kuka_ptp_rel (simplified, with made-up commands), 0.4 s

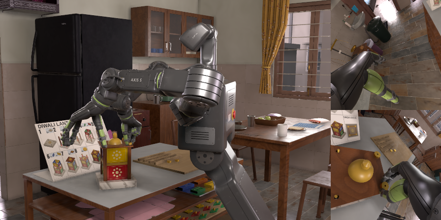R joints 111 20 -120 106 98 -100 170, 420 -161 209, 1 0 -100, -5 -100 0, 16, tips 15 31 124, 23 60 125, 6 63 125, -10 42 56, -22 42 51. L joints 57 119 -46 135 96 -55 26, 314 400 325, 0 0 -100, -100 0 0, 96, tips 15 12 123, 21 -106 124, 4 -106 125, -13 -107 122, -28 -104 102. Torso joints 448. Base. Camera -274 1419 574, 31 -94 -12, -95 -31 1

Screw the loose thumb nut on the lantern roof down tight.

R: PTP_REL {A1 11.89, A2 -11.55, A3 -18.80, A4 -6.41, A5 21.17, A6 14.68, A7 1.62}
R: GRIP(1.4)
L: PTP_REL {A1 -0.05, A2 -0.07, A3 -0.01, A4 -0.02, A5 -0.08, A6 0.01, A7 0.05}
